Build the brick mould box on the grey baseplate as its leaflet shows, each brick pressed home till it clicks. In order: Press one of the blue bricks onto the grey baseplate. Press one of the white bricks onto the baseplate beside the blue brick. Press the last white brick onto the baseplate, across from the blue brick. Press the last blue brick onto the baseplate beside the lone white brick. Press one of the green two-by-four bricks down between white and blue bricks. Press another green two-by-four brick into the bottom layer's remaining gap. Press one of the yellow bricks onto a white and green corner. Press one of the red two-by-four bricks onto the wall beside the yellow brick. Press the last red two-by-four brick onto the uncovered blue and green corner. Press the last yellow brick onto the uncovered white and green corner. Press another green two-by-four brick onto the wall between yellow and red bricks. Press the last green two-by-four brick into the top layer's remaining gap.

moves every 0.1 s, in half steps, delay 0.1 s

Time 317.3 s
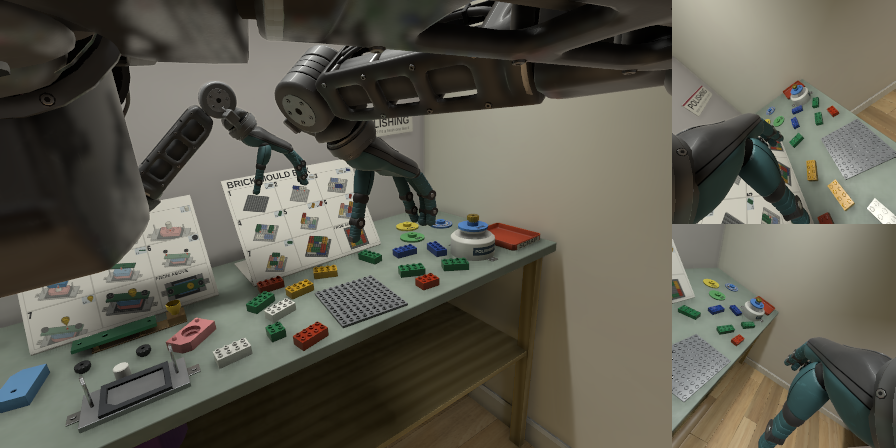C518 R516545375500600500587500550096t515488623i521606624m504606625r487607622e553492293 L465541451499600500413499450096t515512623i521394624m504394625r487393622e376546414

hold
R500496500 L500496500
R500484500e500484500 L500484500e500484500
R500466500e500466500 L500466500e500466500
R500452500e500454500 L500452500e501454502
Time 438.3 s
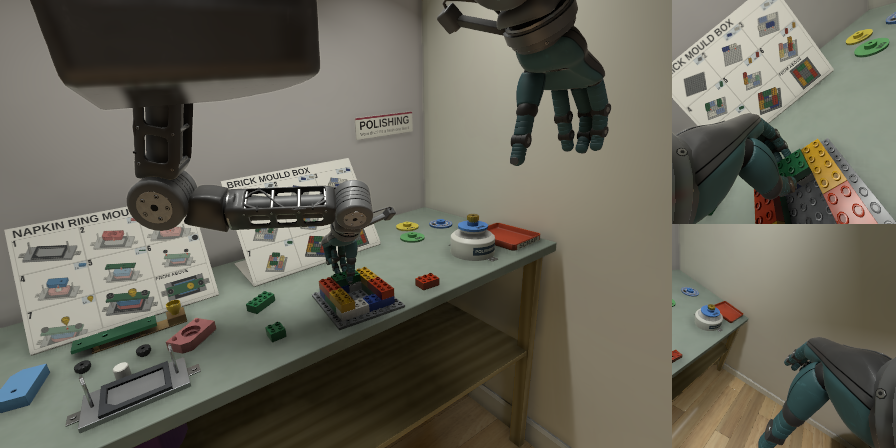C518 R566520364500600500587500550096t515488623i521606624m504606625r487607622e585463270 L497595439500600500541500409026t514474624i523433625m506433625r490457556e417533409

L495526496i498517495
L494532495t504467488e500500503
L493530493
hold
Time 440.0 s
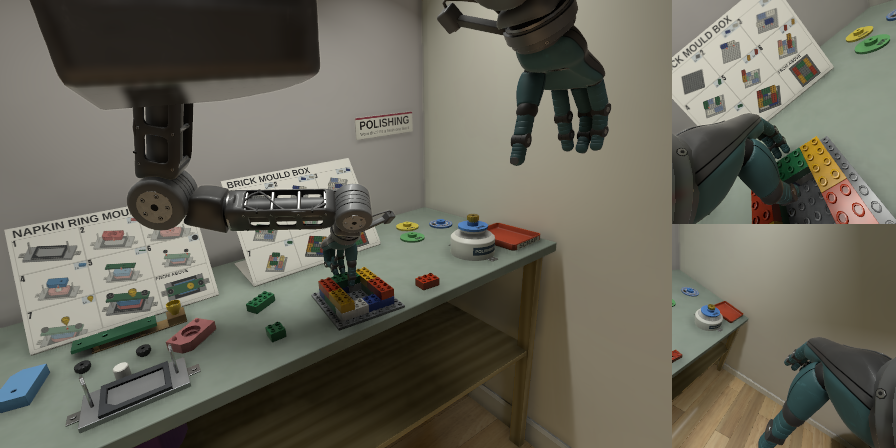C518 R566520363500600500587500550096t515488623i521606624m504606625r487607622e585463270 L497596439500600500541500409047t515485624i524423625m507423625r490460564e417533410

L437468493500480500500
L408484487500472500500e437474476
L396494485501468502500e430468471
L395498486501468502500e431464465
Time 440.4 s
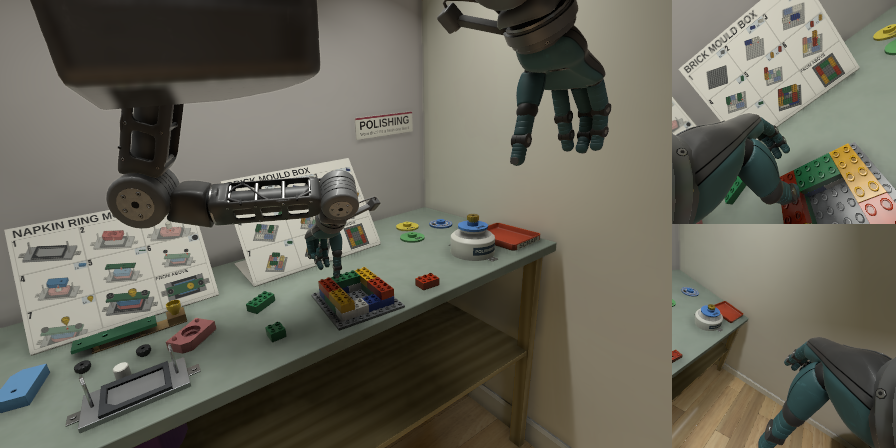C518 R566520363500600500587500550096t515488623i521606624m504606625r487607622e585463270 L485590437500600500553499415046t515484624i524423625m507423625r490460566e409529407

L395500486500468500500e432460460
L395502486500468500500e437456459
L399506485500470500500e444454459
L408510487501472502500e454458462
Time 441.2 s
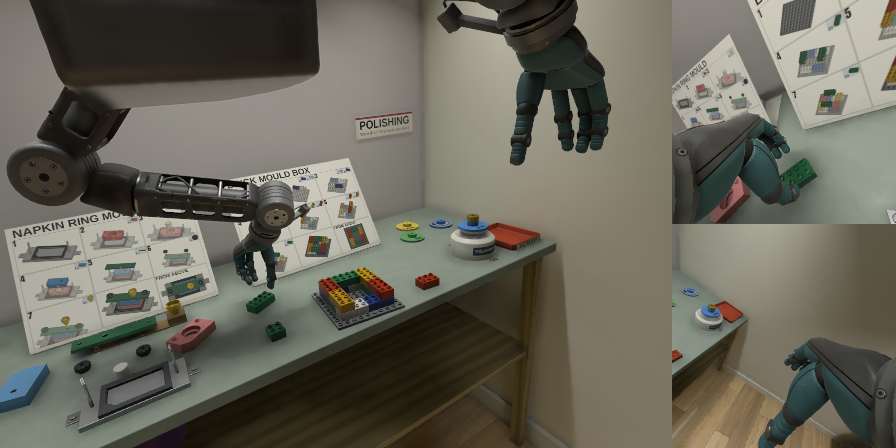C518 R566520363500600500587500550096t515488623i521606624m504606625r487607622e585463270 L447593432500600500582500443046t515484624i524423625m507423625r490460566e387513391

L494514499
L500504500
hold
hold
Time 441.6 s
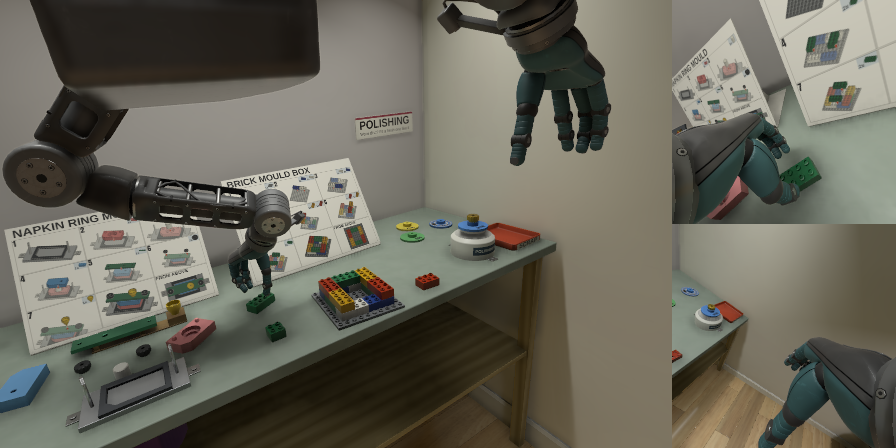C518 R566520363500600500587500550096t515488623i521606624m504606625r487607622e585463270 L445596432500600500585500447046t515484624i524423625m507423625r490460566e387514390

L504510499500502500500
L507520500t500495500i500505500m500505500
L506526498
L502524499t500495500i500505500m500505500
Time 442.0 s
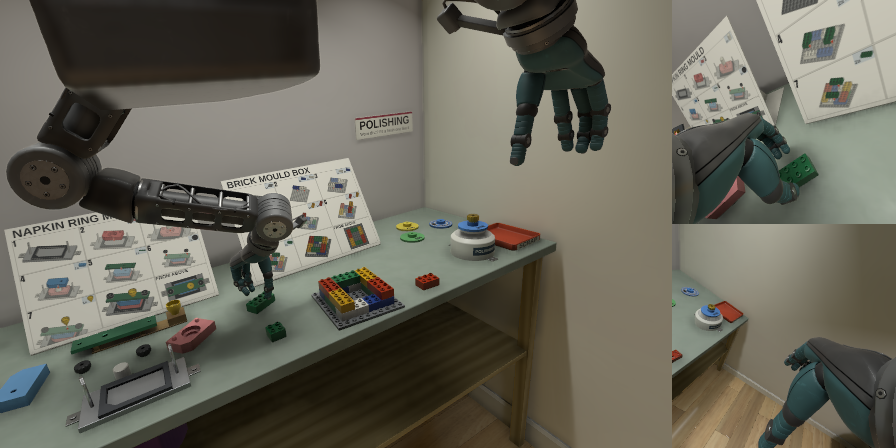C518 R566520363500600500587500550096t515488623i521606624m504606625r487607622e585463270 L446599432500600500584500446042t515482624i524425625m507425625r490460566e388515390

L498518501t500496500i500505500m500505500
L500510500t500496500i500505500m500505500
L501506502t500496500i500505500m500505500
L500504500t500496500i500505500m500505500
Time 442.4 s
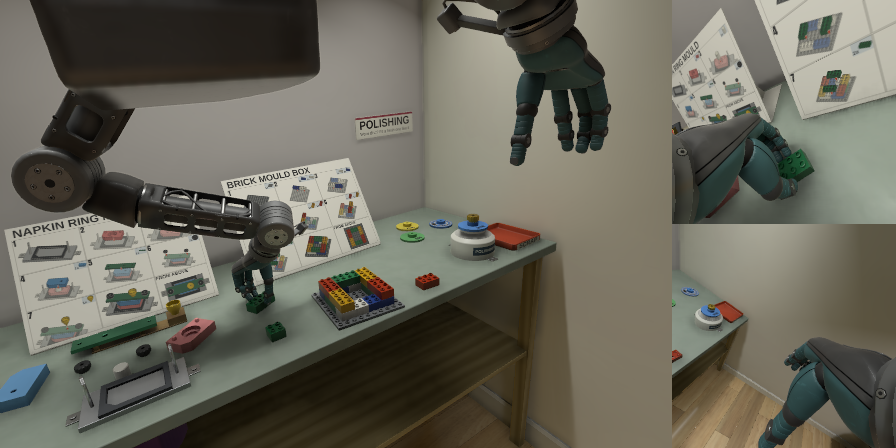C518 R566520363500600500587500550096t515488623i521606624m504606625r487607622e585463270 L446602432500600500584500446031t515477624i524432625m507431625r490460566e389516390

Lt501500500i499500500m500501500
Lt501493499i499502500m499503499r500500499
Lt501486497i499505499m499505498r500500497
Lt501482495i499508498m499508497
L500498500r500500497
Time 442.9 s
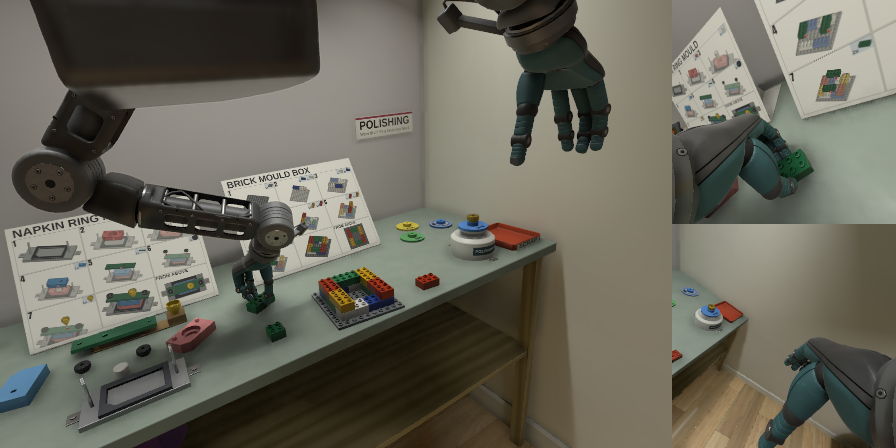C518 R566520363500600500587500550096t515488623i521606624m504606625r487607622e585463270 L446602432500600500584500446028t515476624i524433626m506433625r490460565e389516390

L500476500500502500500t501483496i499510498m500510497r500500497e490492507
L506452498500506500500e484486509
L530436494500514500500i499510497r500500497e492492513
L557436484500522500500i499509497r500500497e507508517
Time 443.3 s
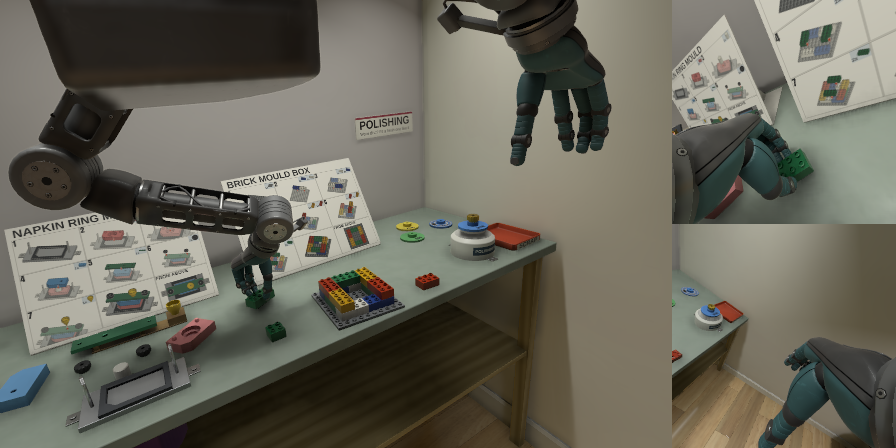C518 R566520363500600500587500550096t515488623i521606624m504606625r487607622e585463270 L446598432500600500583500445027t515475624i524434626m506434625r490460561e388515391

L585450479500526500500e531530523
L598468475500528500500t502481495i499508498m500508497r500499497e549544524
L605480475500528500500e564550504
L606490474500528500500e571552487
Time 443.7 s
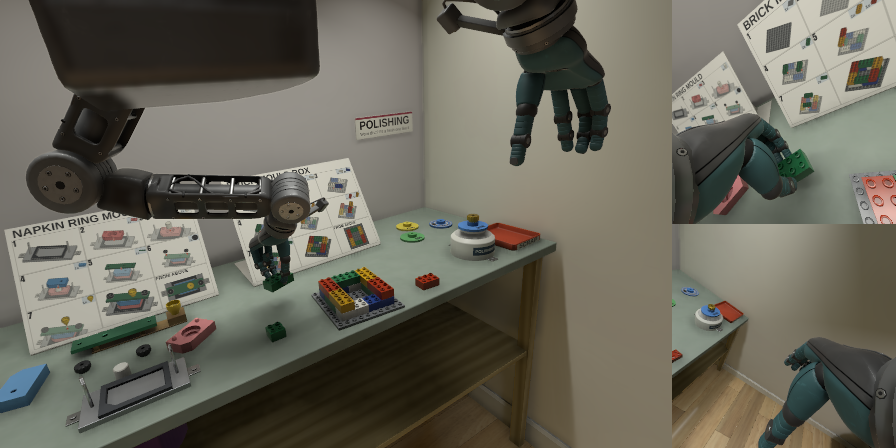C518 R566520363500600500587500550096t515488623i521606624m504606625r487607622e585463270 L462587428500600500572500431027t515476624i524434625m506434625r490459558e392519395

L606496474500526500500r500499499e576548493
L606500474500526500500
L603500476500526500500e575538520
L599502474497526500500e573534527
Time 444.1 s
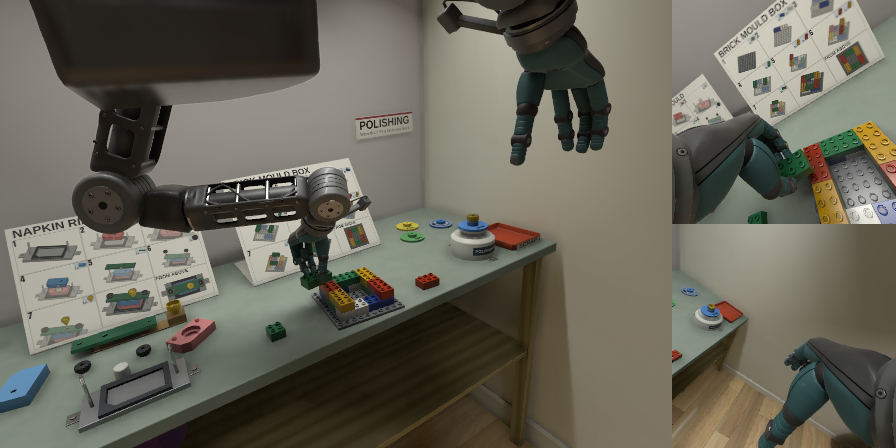C518 R566520364500600500587500550096t515488623i521606624m504606625r487607622e585463270 L484585423500600501558501418027t515475624i524434625m507434625r490458556e408530394

L585502479499524498500e565526523
L572506484500520500500e555518512
L548516488500514500500
L529520492499508498500
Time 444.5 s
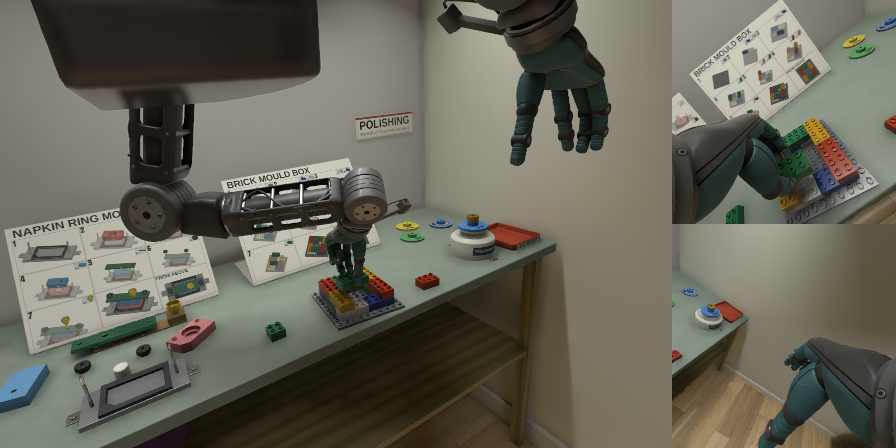C518 R566520363500600500587500550096t515488623i521606624m504606625r487607622e585463270 L502586418500600500543501410027t515475624i524434625m507434625r490458556e422535399

L510516498
hold
hold
hold
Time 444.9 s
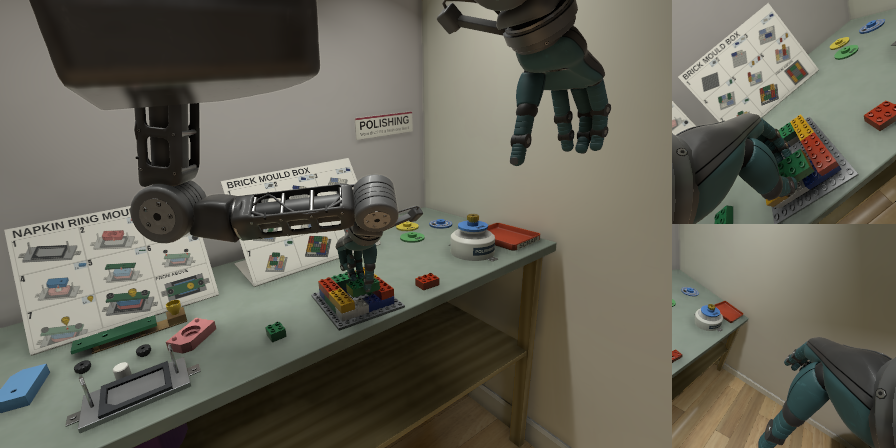C518 R566520363500600500587500550096t515488623i521606624m504606625r487607622e585463270 L506589417500600500539500408027t515475624i524434625m507434625r490458556e425536399

hold
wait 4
L501502502497500507500
L503506500495498511500
L506508501495498511500
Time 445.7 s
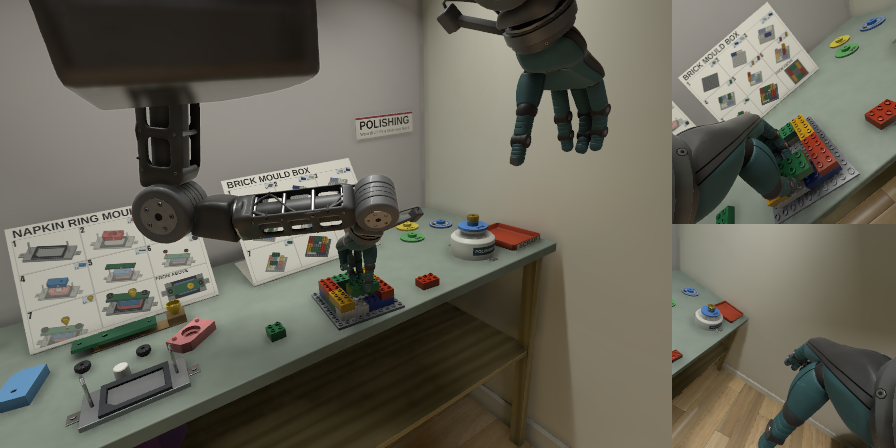C518 R566520363500600500587500550096t515488623i521606624m504606625r487607622e585463270 L506589417497600499540500408027t515475624i524434625m507434625r490458556e425536399

L503510500496500508500
L503508500
L504506502500500500500
L503504500504500495500
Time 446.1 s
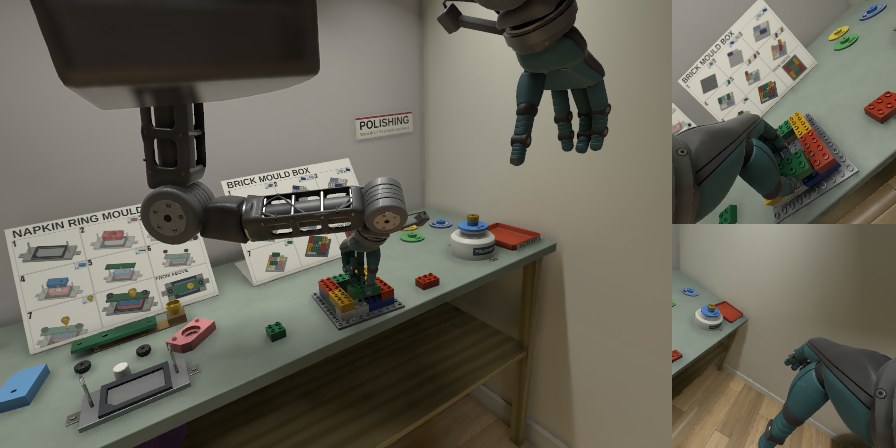C518 R566520363500600500587500550096t515488623i521606624m504606625r487607622e585463270 L507591417493600497540500408027t515475624i524434625m507434625r490458556e429537398

L500504500504500492500
L497506500503500490500
L498508501503500490500
L498512501
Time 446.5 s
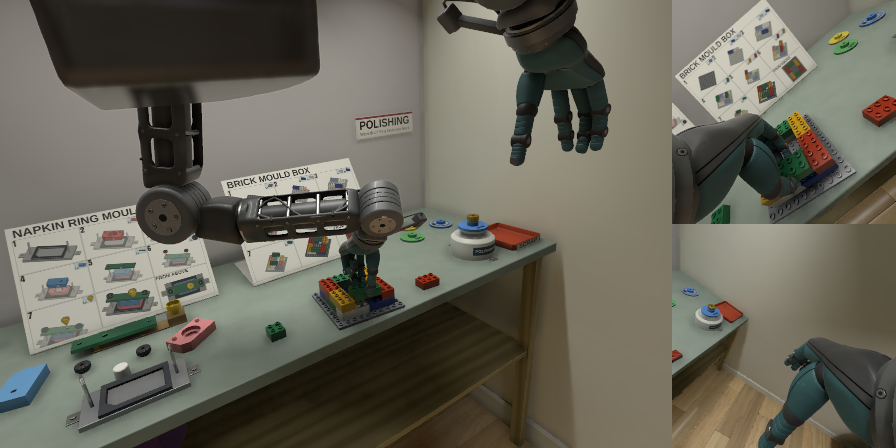C518 R566520363500600500587500550096t515488623i521606624m504606625r487607622e585463270 L507592417499600499540500408027t515475624i524434625m507434625r490458556e427537398

L499512498
L499512498
L500510500
hold
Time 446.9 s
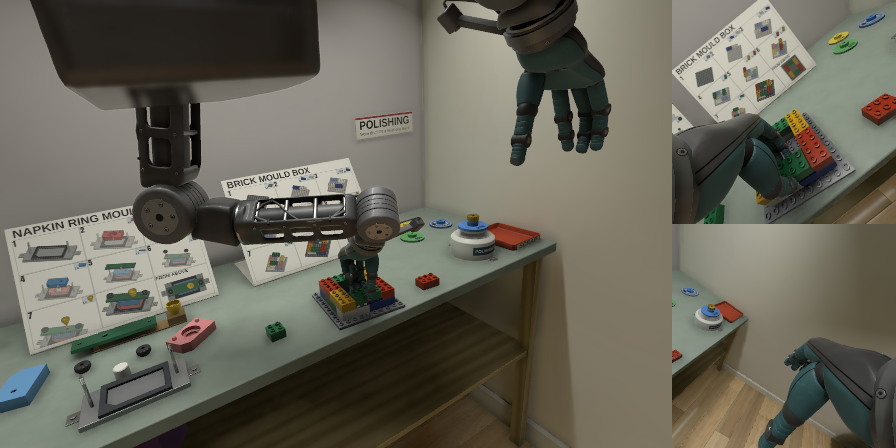C518 R566520363500600500587500550096t515488623i521606624m504606625r487607622e585463270 L507595417500600500540500408027t515475624i524434625m507434625r490458556e426536398

L500502500
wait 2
L499510498t502474492i498512496m499512495r500499500
L496518498t503468488i498515495m499515493
L493524497t503467488i498516495m499516494
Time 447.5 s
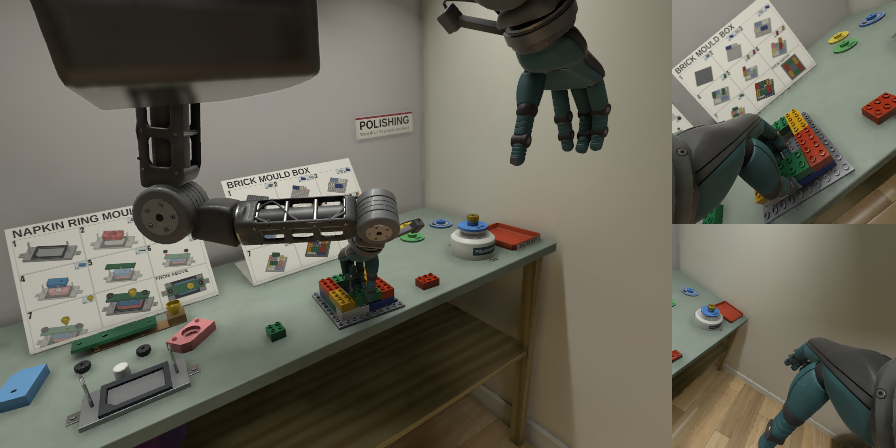C518 R566520364500600500587500550096t515488623i521606624m504606625r487607622e585463270 L507595417500600500540500408026t515475624i524434625m507434625r490458556e426536398

L492530496m499515494
L492528496t504467488
hold
hold
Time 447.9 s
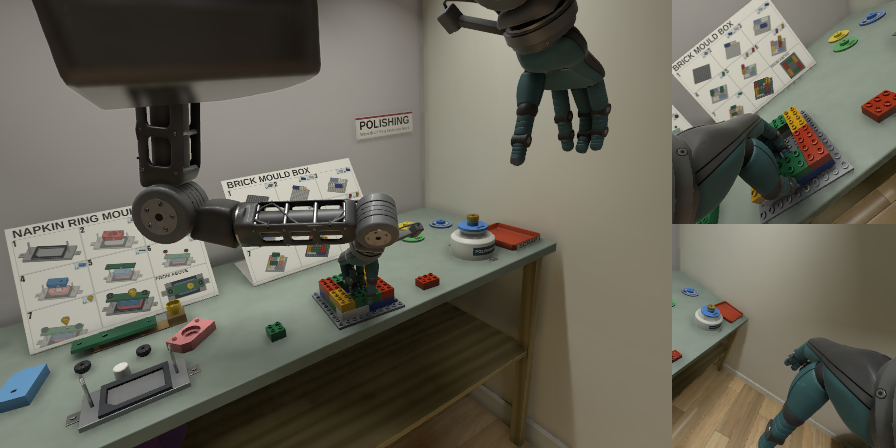C518 R566520364500600500587500550096t515488623i521606624m504606625r487607622e585463270 L507597417501600500540500408025t514475624i524435625m506435624r490457556e426536397

L496508498t502482496i499508498m500508498e503502508
L497498500t499500500i500501500m500501500
L500496500t500502500i500498500m500498500
L500496500t500503500i500496500m500496500
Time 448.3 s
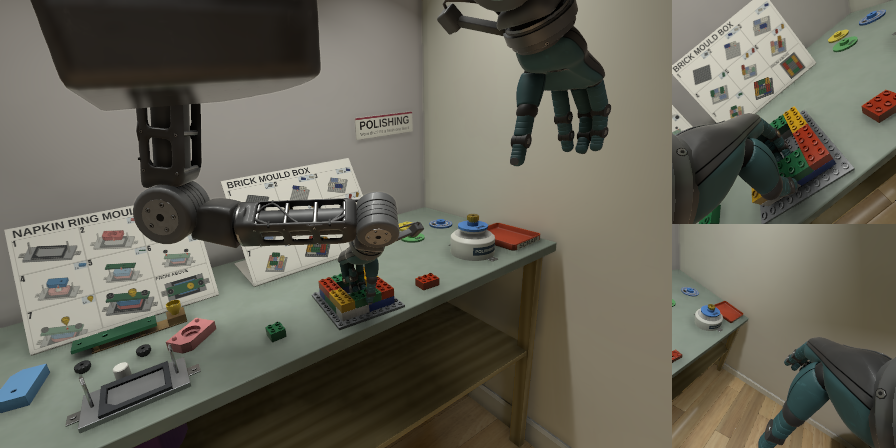C518 R566520364500600500587500550096t515488623i521606624m504606625r487607622e585464270 L506596417500600500540500408028t514477625i524434625m507434625r490457556e426537398

L502494499t500508499i500489500m500490500r500501502
L500490500t500508499i500490500m500490500r500501505
L500474500t500505500r500501505
L497456500t501501500r500501505
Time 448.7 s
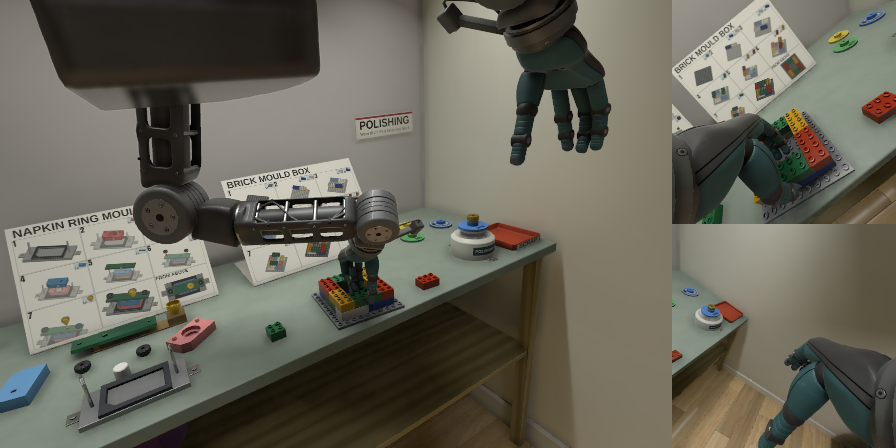C518 R566520363500600500587500550096t515488623i521606624m504606625r487607622e585463270 L507595417500600500540500408046t514485624i524424625m507424625r490458559e426536398

L479434498t501499500r500501505
L458424496r500501504
L434432493t500499500r500501503e435478492
L420450490e421470475
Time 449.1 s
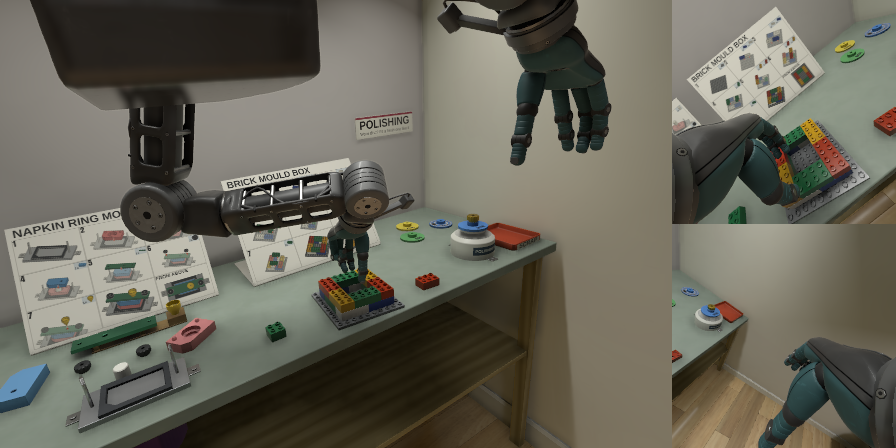C518 R566520363500600500587500550096t515488623i521606624m504606625r487607622e585463270 L501581417500600500540500408047t515484624i524423625m507423625r490459565e421535398

L420470490e420464456
L431482492e432464460
L449490494
L466494497
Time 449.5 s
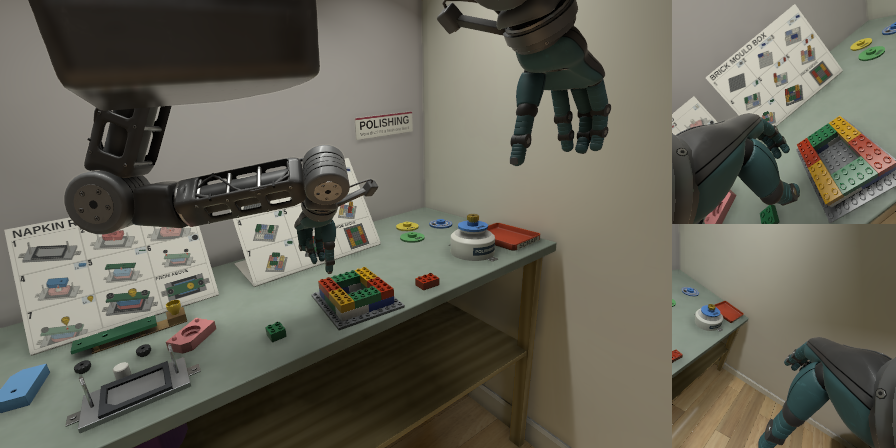C518 R566520363500600500587500550096t515488623i521606624m504606625r487607622e585463270 L485575415500600499540499408046t515484624i524423625m507423625r490460566e405528391

L483496500
L494500499
hold
hold
